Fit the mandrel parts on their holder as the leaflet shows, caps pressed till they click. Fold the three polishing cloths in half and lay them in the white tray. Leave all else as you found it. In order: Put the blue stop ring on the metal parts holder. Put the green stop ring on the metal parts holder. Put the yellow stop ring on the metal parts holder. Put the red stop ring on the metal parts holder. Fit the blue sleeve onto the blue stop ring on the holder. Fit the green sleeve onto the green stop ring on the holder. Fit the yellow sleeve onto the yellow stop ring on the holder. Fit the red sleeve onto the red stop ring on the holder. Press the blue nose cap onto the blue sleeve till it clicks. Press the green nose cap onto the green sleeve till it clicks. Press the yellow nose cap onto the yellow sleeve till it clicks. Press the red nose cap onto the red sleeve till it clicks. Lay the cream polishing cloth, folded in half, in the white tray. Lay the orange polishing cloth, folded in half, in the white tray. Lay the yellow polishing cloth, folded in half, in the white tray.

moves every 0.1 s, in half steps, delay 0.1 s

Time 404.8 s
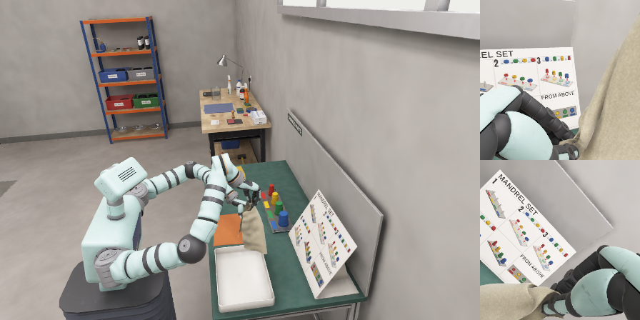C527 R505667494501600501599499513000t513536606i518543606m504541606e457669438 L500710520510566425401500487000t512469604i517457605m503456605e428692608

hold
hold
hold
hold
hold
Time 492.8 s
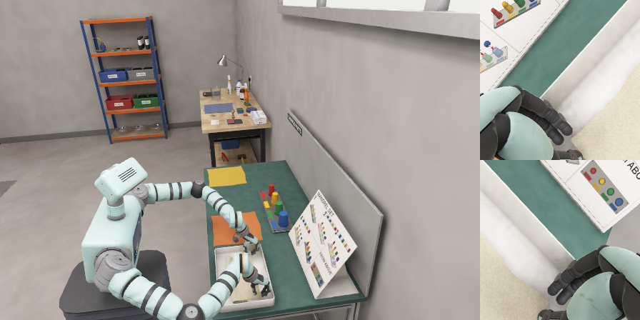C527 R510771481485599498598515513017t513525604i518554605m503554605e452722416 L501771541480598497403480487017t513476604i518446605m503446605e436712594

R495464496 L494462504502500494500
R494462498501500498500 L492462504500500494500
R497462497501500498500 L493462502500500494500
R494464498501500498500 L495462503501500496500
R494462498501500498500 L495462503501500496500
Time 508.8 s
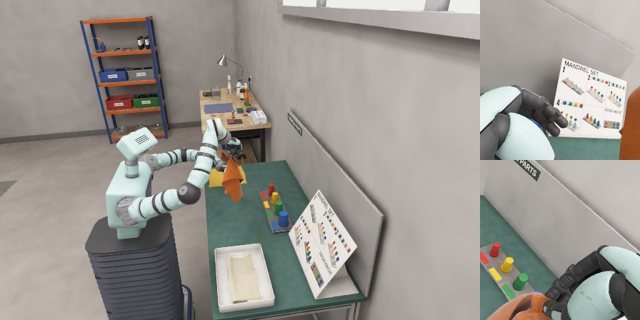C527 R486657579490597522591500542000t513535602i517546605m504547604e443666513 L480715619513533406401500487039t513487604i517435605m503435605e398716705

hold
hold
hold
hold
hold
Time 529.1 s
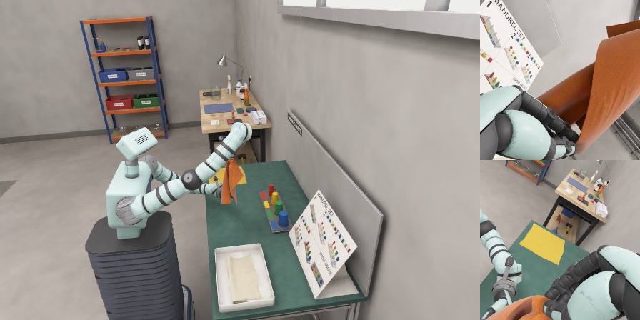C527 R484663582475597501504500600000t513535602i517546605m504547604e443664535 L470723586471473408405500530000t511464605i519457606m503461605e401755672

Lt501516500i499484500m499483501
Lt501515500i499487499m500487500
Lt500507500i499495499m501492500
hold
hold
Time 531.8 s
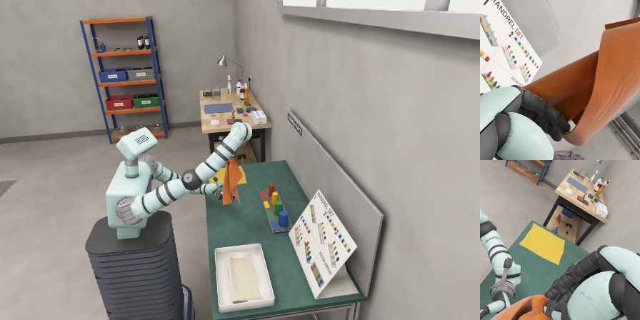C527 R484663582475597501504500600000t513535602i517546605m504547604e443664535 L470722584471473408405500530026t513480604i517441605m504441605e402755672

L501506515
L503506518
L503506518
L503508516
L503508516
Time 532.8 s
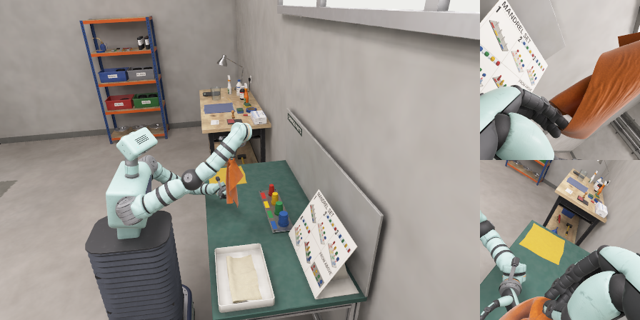C527 R484663582475597501504500600000t513535602i517546605m504547604e443664535 L472726591471473408404500530036t512485604i517436605m504437605e399757672

hold
Li500501500
hold
hold
hold
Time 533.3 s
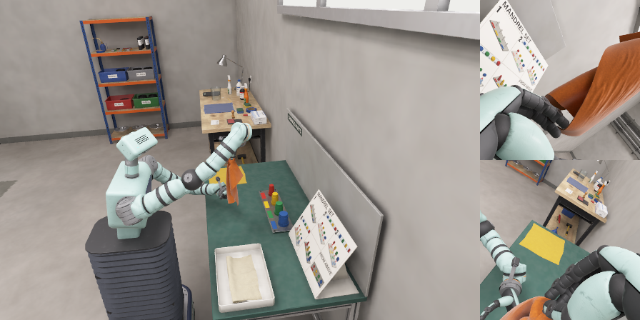C527 R484663582475597501504500600000t513535602i517546605m504547604e443664535 L472726591471473408404500530036t512485604i518436605m504437605e399757672

Li499500500
hold
hold
hold
hold
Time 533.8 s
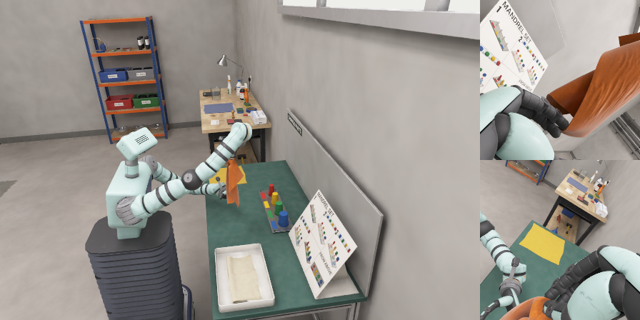C527 R484663582475597501504500600000t513535602i517546605m504547604e443664535 L472726591471473408405500530036t512485604i517436605m504437605e399757672

hold
hold
hold
hold
hold
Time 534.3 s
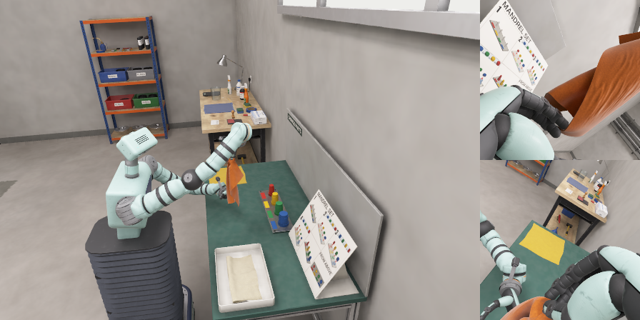C527 R484663582475597501504500600000t513535602i517546605m504547604e443664535 L472726591471473408405500530036t512485604i517436605m504437605e399757672

hold
Li501500500
hold
hold
hold
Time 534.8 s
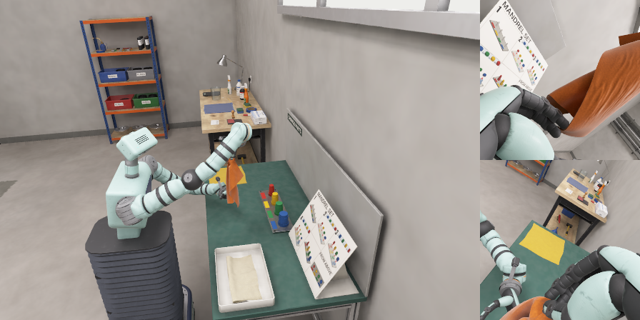C527 R484663582475597501504500600000t513535602i517546605m504547604e443664535 L472726591471473408405500530036t512485604i518436605m504437605e399757672

hold
Li499500500
hold
hold
hold
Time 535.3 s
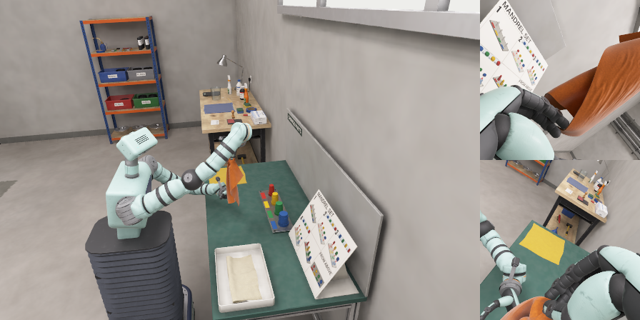C527 R484663582475597501504500600000t513535602i517546605m504547604e443664535 L472726591471473408405500530036t512485604i518436605m504437605e399757672

hold
hold
hold
hold
hold
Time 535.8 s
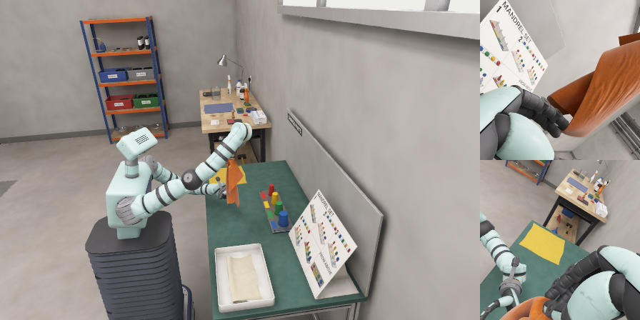C527 R484663582475597501504500600000t513535602i517546605m504547604e443664535 L472726591471473408404500530036t512485604i518436605m504436605e399757672

hold
hold
hold
Li500501500
hold
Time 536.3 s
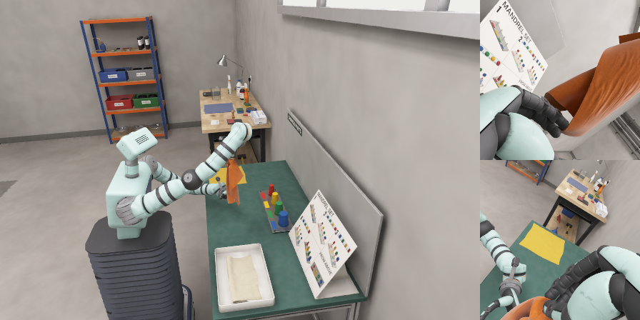C527 R484663582475597501504500600000t513535602i517546605m504547604e443664535 L472726591471473408405500530036t512485604i518436605m504436605e399757672

hold
hold
Li501500500
hold
Lm500495501
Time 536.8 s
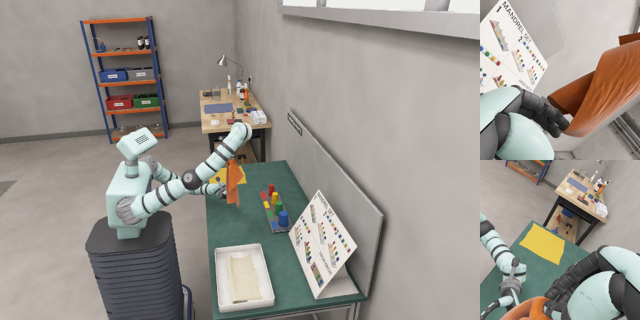C527 R484663582475597501504500600000t513535602i517546605m504547604e443664535 L472726591471473408405500530036t512485604i518437605m504437605e399757672

hold
Lm500495501
Lm500494501
Lm500494501
Lm500494501
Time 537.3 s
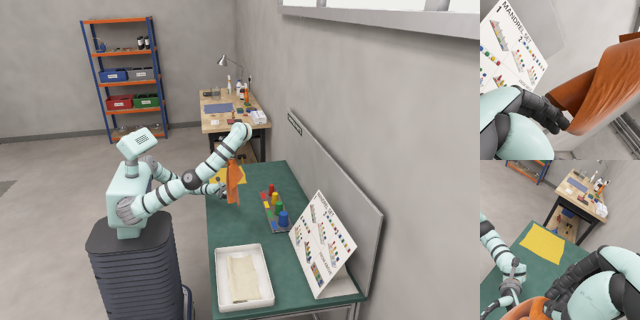C527 R484663582475597501504500600000t513535602i517546605m504547604e443664535 L472726591471473408405500530039t512485604i519437605m504430607e399757672

Lm500494500
Lm500494500
Lm500494500
Lm500494500
Lm500494500
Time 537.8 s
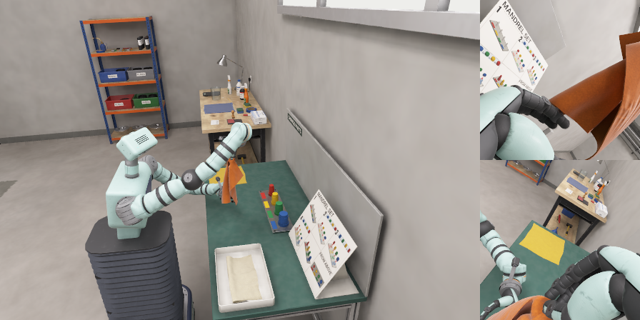C527 R484663582475597501504500600000t513535602i517546605m504547604e443664535 L472726591471473408404500530044t512485604i519437605m503421607e399757672

Lm500494500
Lm500495499
Lm500496499
Lm500497499
Lm500496499
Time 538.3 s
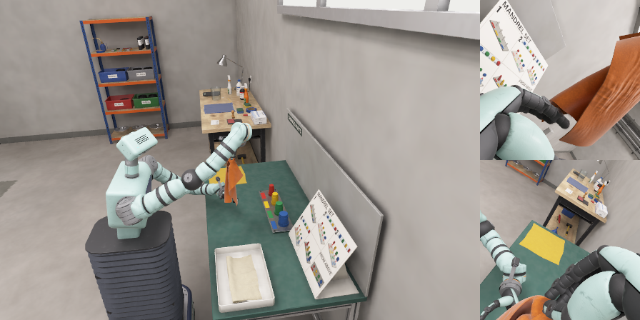C527 R484663582475597501504500600000t513535602i517546605m504547604e443664535 L472726591471473408404500530048t512485604i519437605m503413607e399757672

Lm500496499
Lm500496499
Lm500497499
hold
hold
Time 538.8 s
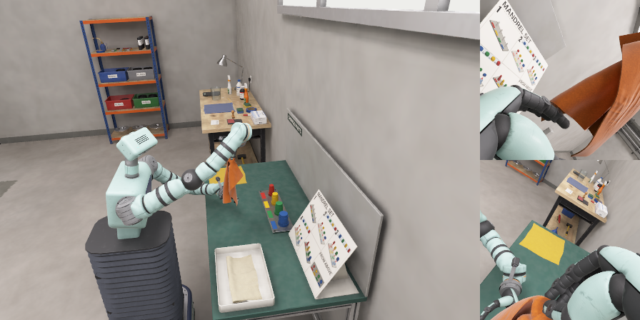C527 R484663582475597501504500600000t513535602i517546605m504547604e443664535 L472726591471473408405500530050t512485604i519437605m503408605e399757672

hold
hold
hold
hold
hold
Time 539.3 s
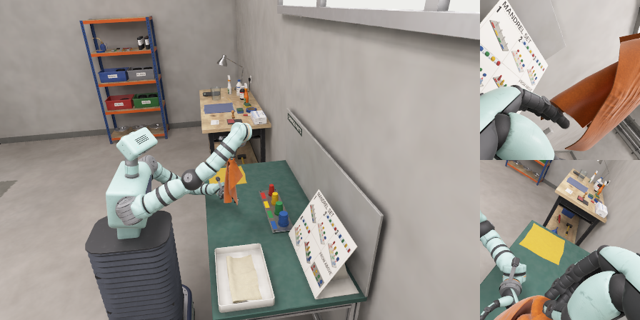C527 R484663582475597501504500600000t513535602i517546605m504547604e443664535 L472726591471473408404500530051t512485604i519437605m503407605e399757672

hold
hold
hold
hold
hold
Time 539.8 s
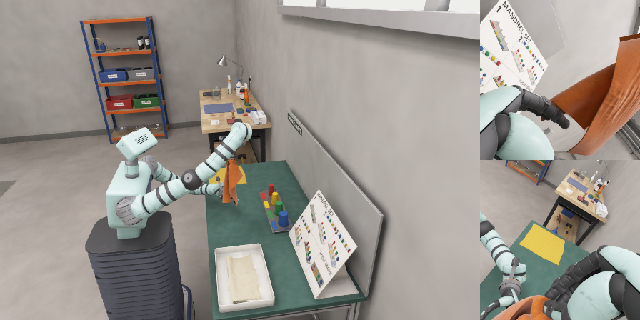C527 R484663582475597501504500600000t513535602i517546605m504547604e443664535 L472726591471473408405500530051t512485604i519437605m503407605e399757672

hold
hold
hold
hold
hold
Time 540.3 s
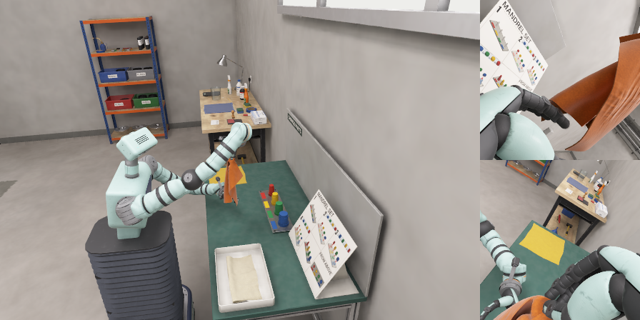C527 R484663582475597501504500600000t513535602i517546605m504547604e443664535 L472726591471473408404500530051t512485604i519437605m503407605e399757672

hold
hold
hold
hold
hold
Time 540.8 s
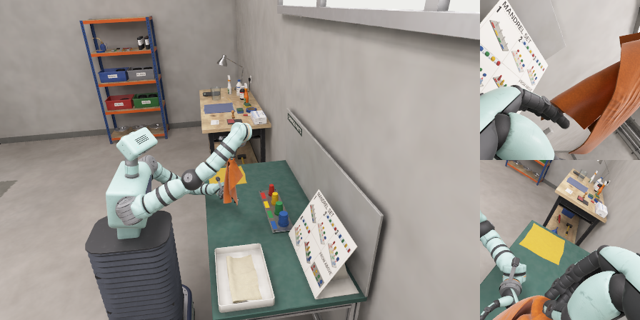C527 R484663582475597501504500600000t513535602i517546605m504547604e443664535 L472726591471473408405500530051t512485604i519437605m503407605e399757672

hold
L497496497t500497500i499503500m500509500
L497494495m500514500
L496492492m500514500
L495490488m500512500
L494490485t500499500m500512500
L493490483m500512500
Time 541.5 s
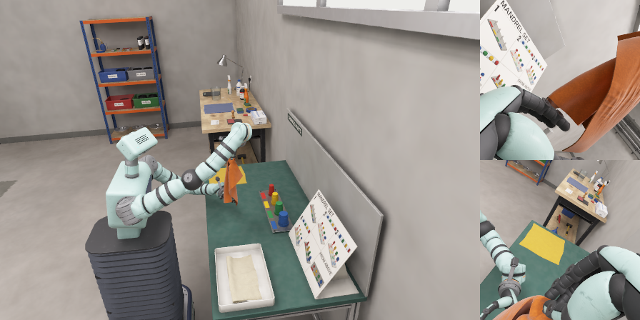C527 R484663582475597501504500600000t513535602i517546605m504547604e443664535 L472725590471473408405500530039t513483604i518439605m503422605e400756672

L493488483m500512500
L495488484i500502500m500499500
L496490486t501494499i500506499m500498500
L495492488t500499500i500499500m500504500
L495492490t500499500i500501500m500504500
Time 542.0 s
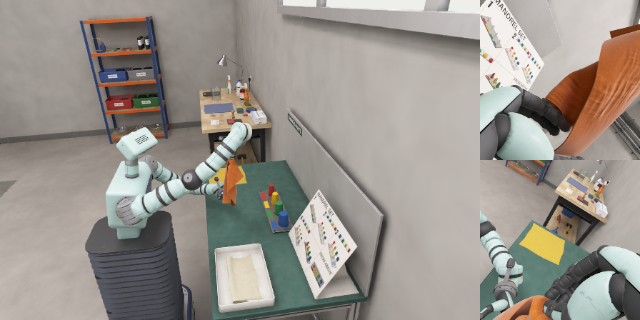C527 R484663582475597501504500600000t513535602i517546605m504547604e443664535 L471723586471473408404500530032t513481604i518441605m503432605e402756671

L496492492t500496499i500503499m500505499
Lt500502500i500498500m500503500
Lm500503500
hold
hold
